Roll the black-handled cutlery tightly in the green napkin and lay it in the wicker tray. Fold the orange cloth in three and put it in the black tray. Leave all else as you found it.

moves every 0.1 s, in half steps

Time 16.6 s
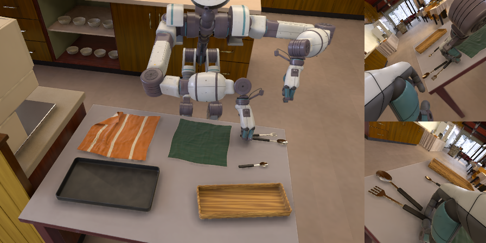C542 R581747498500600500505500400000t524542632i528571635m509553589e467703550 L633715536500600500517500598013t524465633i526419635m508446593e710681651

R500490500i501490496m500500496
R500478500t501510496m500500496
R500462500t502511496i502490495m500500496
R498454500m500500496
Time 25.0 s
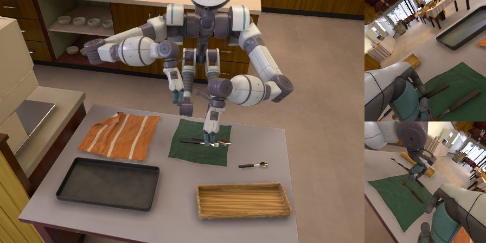C542 R496715526500600500518500402013t524535633i526582635m509554593e388686596 L534733475500600500516500599000t524457633i527429635m509445578e631716559

L489508505
L478516512500496500500
L462528522500492500500
L453536528500490500500
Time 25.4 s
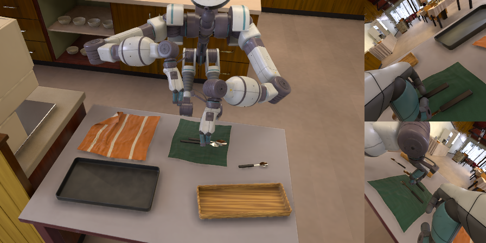C542 R496715526500600500518500402013t524535633i526582635m509554593e388686596 L528737479500600500512500599000t524457633i527429635m509445578e628718559

L455542528500492500500e473520498
L467540518500494498500
L483530508
L495522503500498500500
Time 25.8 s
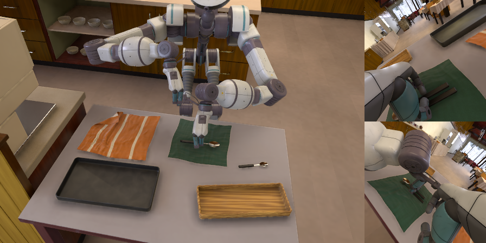C542 R496715526501600500517500402013t524535633i526582635m509554593e387687596 L522744482499600501508499600000t524457633i527429635m509445578e624722559

hold
hold
hold
Ri500500501
Lt501492497i501508496
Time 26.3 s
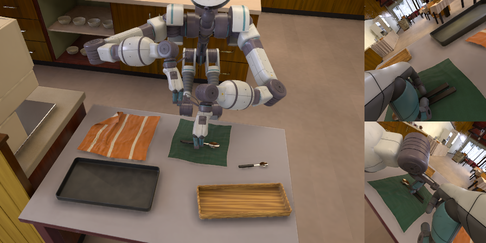C542 R496715526501600500517500402013t524535633i526582635m509554593e387687596 L522745482499600501508499600000t524457633i527429635m509445578e624723560

R500498500 Lt500497499i500503499
Lt500501500i500499500
R500498500 L498498500
Lt500501500i500499500
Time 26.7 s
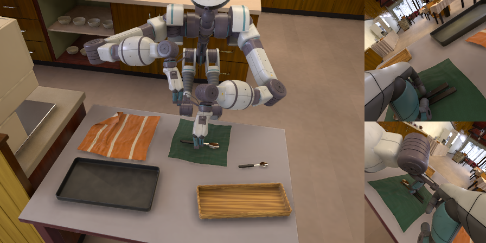C542 R496714526501600500517500402013t524535633i526582636m509554593e387686596 L522745482499600501508499600002t524459633i527428636m509445578e624723560

Ri500500499 Lt500501500i500499500
L500500500t500503500i499497500
Lt501507500i499492499m500501504
Li499491499m500501507
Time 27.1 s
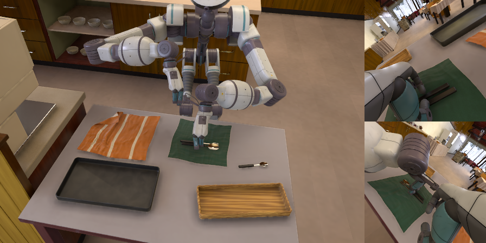C542 R496714526501600500517500402013t524535633i526581635m509554593e387686596 L522745482499600501508499600009t524463633i526422635m509445580e624723560

L500492500t500504500i499494500m500499509
L502482500m500500508
L509466496m500500507
L524454490
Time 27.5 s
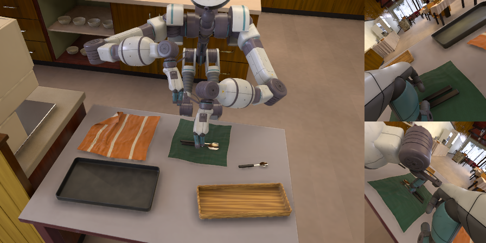C542 R496715526501600500517500402013t524535633i526582635m509554593e387686596 L524740481500600500508500600014t524465633i526418635m509446591e624722559

L554450478500496498500m500500503e533468498
L581460470500494500500e549470506
L603474460500492500500e560480516
L616488453500490500500e563488522
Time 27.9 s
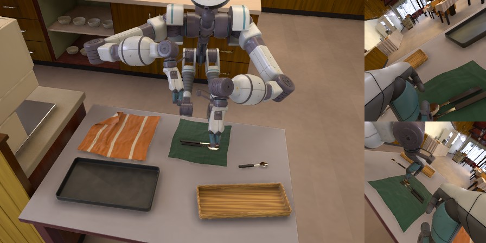C542 R496714526501600500518500402013t524535633i526582635m509554593e387686596 L542732474500600500503500600014t524466633i526418635m509445593e633716560

L621496449500488500500e563492523
L623498449500488500500e560490524
L624498451500490500500e556488525
L624496451500490500500e551488524
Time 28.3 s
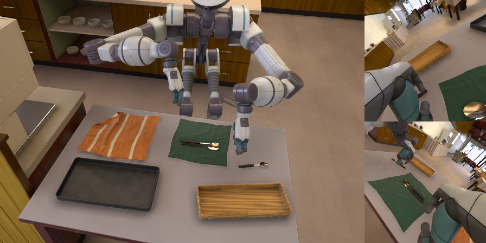C542 R496714526501600500518500402013t524535633i526582635m509554593e387686596 L569732463500600500495500600014t524466633i526418635m509445593e646714565

R500500500 L618498452500488500500e545488522
L611498456498488500500
L585496467498492499500
L554500478500494498500
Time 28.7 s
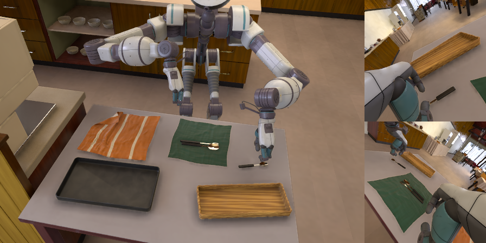C542 R496714526500600500518500402013t524535633i526582635m509554593e387686596 L590732455500600500488500599014t524466633i526418635m509445593e654711569

L524498488
L507500496
hold
hold
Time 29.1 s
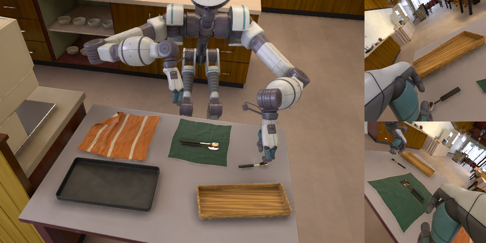C542 R496714526501600500518500402013t524535633i526582635m509554593e387686596 L592732454500600500487500599014t524466633i526418635m509445593e654711569

L487510499t500502500i500498500
L474524496
L459542492
L452552489
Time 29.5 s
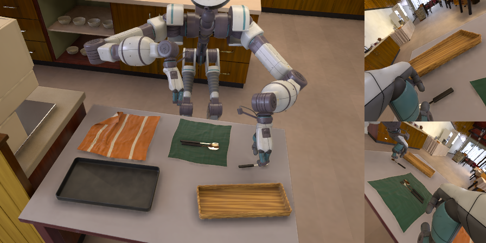C542 R496714526500600500518500402013t524535633i526582635m509554593e388686596 L585738453500600500487500599016t524467633i526416635m509445593e651713568

L463556493e480520495
L479552497
L493538498
L498524499
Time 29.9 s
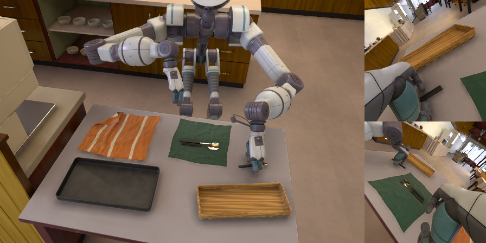C542 R496714526500600500518500402013t524535633i526582635m509554593e387686596 L581747452500600500487500599016t524467633i526416635m509445593e647718568

L500510500
hold
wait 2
Lt500497500i500503500
R500498500 L500502500t500495500i500504500
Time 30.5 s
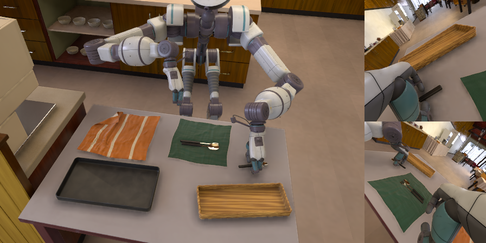C542 R496714526500600500518500402013t524535633i526582635m509554593e387686596 L581748452500600500487500599015t524466633i526417635m509445593e648718568

Li500504500
Li500504501
Li500504501
Lt500499500i500504501
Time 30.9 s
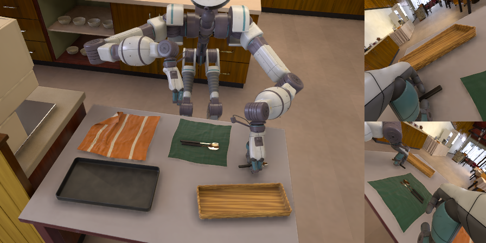C542 R496714526500600500518500402013t524535633i526582635m509554593e387686596 L581748452500600500487500599008t524462633i526422635m509445593e647718568

Lt500498500i500505500
Lt500497500i500505500
Lt500497500i500505500
Lt500496500i500505500
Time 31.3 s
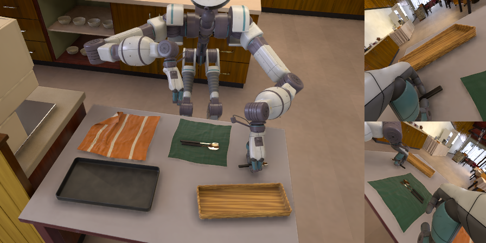C542 R496714526500600500518500402013t524535633i526582635m509554593e388686596 L581748452500600500487500599003t524459633i527428635m509445593e647718568

Lt500496500i500505500
Lt500499499i500501499
Lt501496497i501504497m500500497
L500502502t502492495i502508495m500501496
L500494500t502490495i502509495
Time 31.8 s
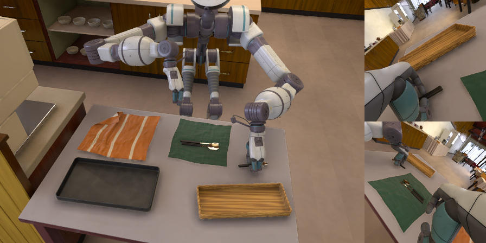C542 R496714526500600500518500402013t524535633i526582635m509554593e388686596 L581748452500600500487500599000t524458632i527429634m509446590e648718568

L498484500t501490496i502510496m500500496
L493466504m500500496
L485452508m500500496
L467444516500504500500i501510495m500500496
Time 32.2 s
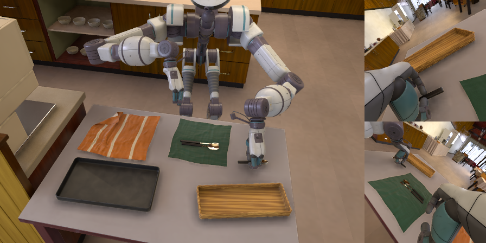C542 R496714526500600500518500402013t524535633i526582635m509554593e388686596 L580742453500600500487500599000t524458633i528430635m509446585e647716567

L447446526500508500500e486478485
L423462538500514500500m500500496e482486486
L404478546500520500500e476496485
L393494551502524500500i502510494m500499497e468508487
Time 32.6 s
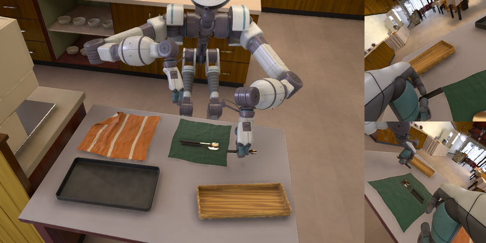C542 R496714526500600500518500402013t524535633i526582635m509554593e388686596 L564733461500600500497500600000t523458633i527429636m509446581e643713564

L391498552502526500500e464510486
L393502551500526500500e464510486
L403502549500522502500e466508486
L427500537502518501500
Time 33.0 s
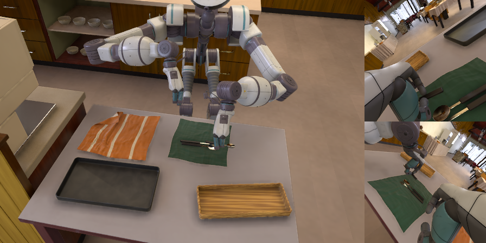C542 R496714526500600500518500402013t524535633i526582635m509554593e388686596 L542733471500600499515501599000t523458633i527429635m509445579e636715561

L452500522502512500500
L478500510500506500500
L493500504500502502500
hold
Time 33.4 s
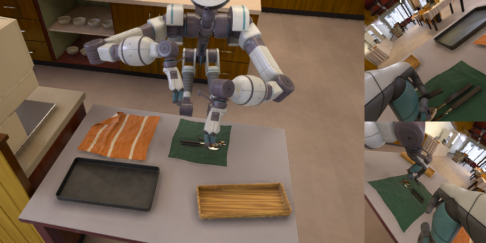C542 R496714526501600500518500402013t524535633i526582635m509554593e388686596 L535733475500600500521500598000t523458633i527429635m509445579e633716560

hold
L493504504500498500500
L480508509500494500500
L463516517500490500500
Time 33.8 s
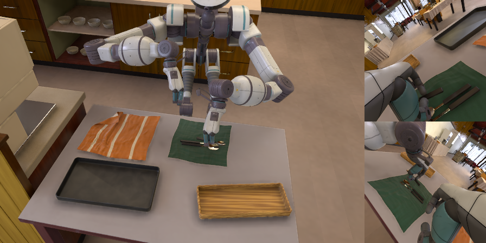C542 R496714526500600500518500402013t524535633i526582635m509554593e388686596 L533734476500600500519500598000t523458633i527429635m509445579e631717559

L450522525500486500500
L443528528500486500500
L443530528500486500500
L458530521500488498500e468512496
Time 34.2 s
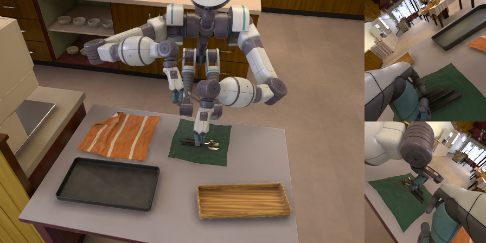C542 R496714526500600500518500402013t524535633i526582635m509554593e388686596 L522739481500600500509500600000t523458633i527429635m509445579e623721558

L475530514500492498500e481508498
L486524510
L491520506
L496514501
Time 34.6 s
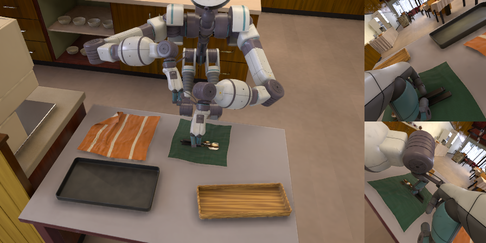C542 R496715526501600500517500401013t524535633i526581635m509554593e387687597 L518743483496600505506496600000t523458633i527429635m509445579e620723558

Ri500502501
L499506502
hold
Lt501492497i501508496m500499499
R495494497 Lt500497499i500503499m500500499
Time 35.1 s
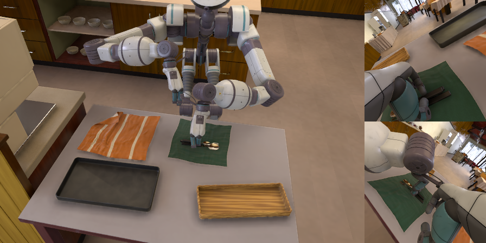C542 R496715526501600500517500401013t524535633i526581635m509554593e387687597 L518744483496600505506495600000t523458633i527429636m509444579e620723558

R485494499i499502500 L498502500t500501500i500499500m500501500
R475494500 Lm500501501
R467496498 Lt500501500i500499500
R462498495 Lt500501500i500499500
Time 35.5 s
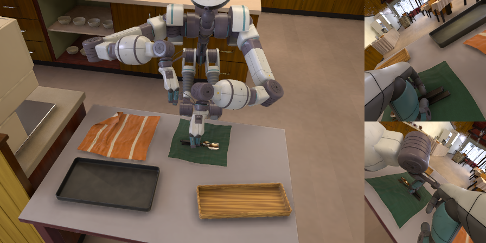C542 R490714526501600500517500402014t524535633i526583636m509554593e384686601 L518744483499600502505498600002t523459633i527428636m509445580e619723558

R463500491 Lt501503500i500497500
R465500482i500499500 Lt501508501i499491499m500500504
R471502472 L500498500i499491499m500500507
R484506461500504502500 L500492500t500504500m500501509
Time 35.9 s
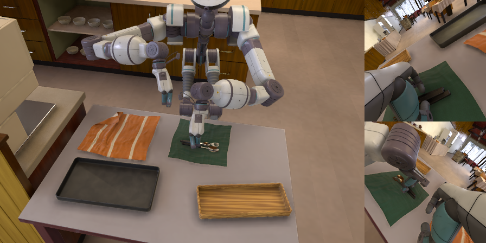C542 R483714522501600500517500402014t524534633i526582636m509554593e381686605 L518744483500600500505500600014t524466634i526419635m509446585e620723558

R498514449500510502500 L502484500t500500499m500500507
R509524420502518500500 L510468491m500500506
R512534390502524500500e552514427 L524456482
R514540373504526501500e562516419 L547454466502504501500
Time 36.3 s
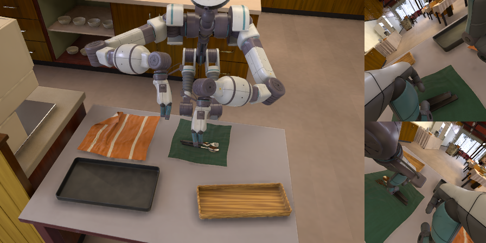C542 R484720503501600503503503400013t524535633i526582636m509554593e389689595 L522736481500600500506500600013t524465633i526418635m509446592e621719557

R515540367502528501500e570516417 L570464450502508501500
R515542371502528501500e575516420 L591474434504510499500
R514536379500526502500 L599484426504512499500
R508528407500522500500 L601488424504514501500
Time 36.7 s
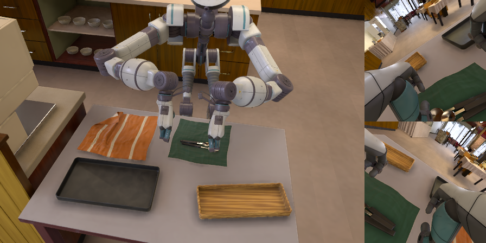C542 R487728476501600506484506401013t524535633i526582636m509554593e404692578 L541732466501600503514497599013t524465633i526418635m509446592e630714558

R505520437498514500500 L592492432504514501500e536476505
R503508468496508501500 L571492447502510500500
L545494466500506500500
R498498500498500500500 L521496485
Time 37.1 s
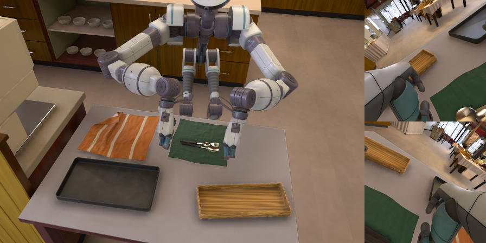C542 R487730471501600505479506402013t524535633i526582636m509554593e410693573 L555730456501600506521494598013t524465633i526418635m509446592e635710559

R498500500 L507498496
hold
hold
hold
hold
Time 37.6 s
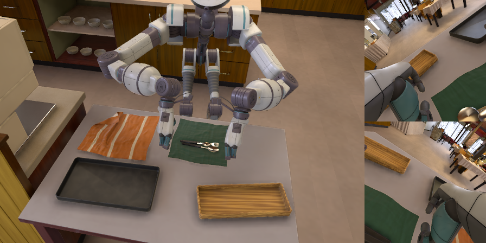C542 R487730470501600505479505402013t524535633i526582636m509554593e410693573 L555730456501600505521495598013t524465633i526418635m509446592e635710559

L495502505t500504500i499496500
L493504512t501508501i499493500
L488506519t501510501i499490501
L486508526498498500500t499511506i498489506
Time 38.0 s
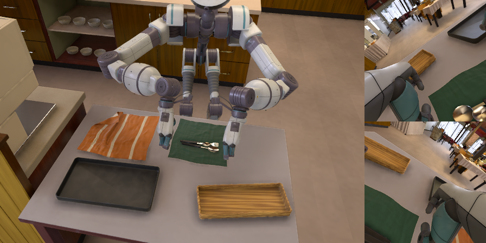C542 R487730470501600505479505402013t524535633i526582636m509554593e410693573 L553731459501600505520495598026t524474634i525410636m509446592e636711559

L483510533t497511512i497493510
L482510535498498500500t497511516i497490515
L481508533498498500500t498508513i498491513
L481510533498498500500t501505507
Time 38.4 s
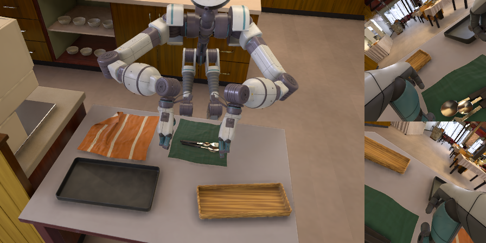C542 R487730470501600505479505402013t524535633i526582636m509554593e410693573 L549733466500600502519498598046t521487651i521396653m509446592e638714561

L481510533t502501503e510508508
L482510535498500500500t502500501
L483508533498498500500t501501501
L483510531498498500500t499502500
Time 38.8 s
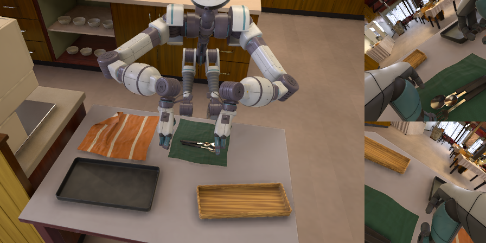C542 R487730471501600505479505402013t524535633i526582636m509554593e410693573 L545735474500600501518499598047t523488653i521395654m509446592e639717563

L486512526t498502500
L488514519
L493516512
L494516508500500500500
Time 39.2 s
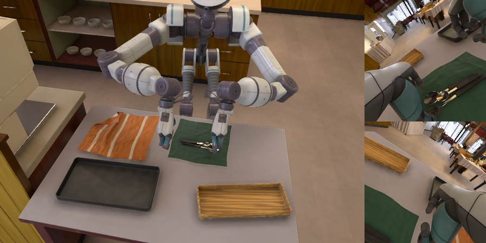C542 R487730470501600505479505402013t524535633i526582636m509554593e410693573 L543738477500600500517500598049t522489653i521395654m509446592e640719564

L497518505
L497516503
L499512502
L499508502
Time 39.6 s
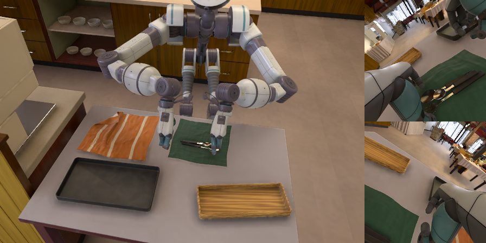C542 R487730470501600505479505402013t524535633i526582636m509554593e410693573 L543741478500600500517500598049t522489653i521395654m509446592e640721565

hold
hold
hold
L500506500t500497497i500504494
L500510500t501493490i502508488
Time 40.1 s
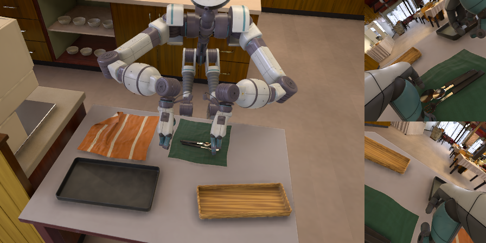C542 R487730470501600505479505402013t524535633i526582636m509554593e410693573 L542742478500600500517500598047t522488653i521397653m509446592e640722565

L500512500t502489483i502509484
L500510500t502491484i503509487
L500512500i501504493
L500512500t501496496i501504497
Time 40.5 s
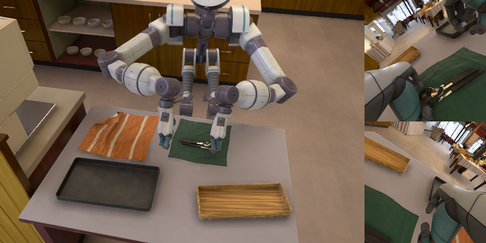C542 R487730470501600505479505402013t524535633i526582636m509554593e410693573 L543744478500600500517500598029t524477635i524409636m509446592e640723566

L500512500t500495498i499499502
L500512500t500501499i500501499
L500510500t500499499i500501499
L500506500t500502502i501504498
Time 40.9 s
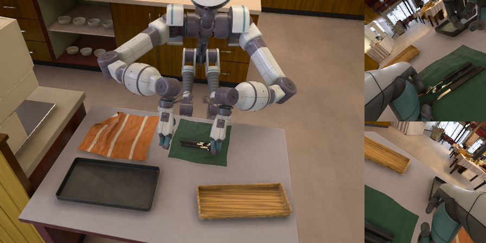C542 R487730470501600505479505402013t524535633i526582636m509554593e410693573 L543747478500600500517500598027t524475633i525410635m509446592e640724566

Lt500498500i501505499m500500497
L500502500t500499500i500500501m500500501
Li500498501
hold
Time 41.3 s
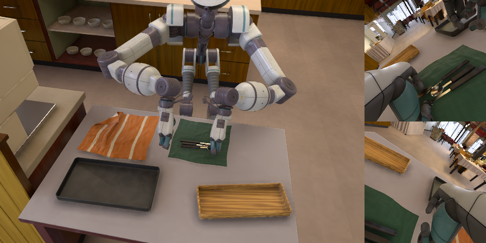C542 R487730471501600505479505402013t524535633i526582636m509554593e410693573 L543747478500600500517500598024t524473633i525412635m509446592e640724566

hold
hold
Rt500497500i500502500 L500500500
Rt500494500i499506499 L500496500
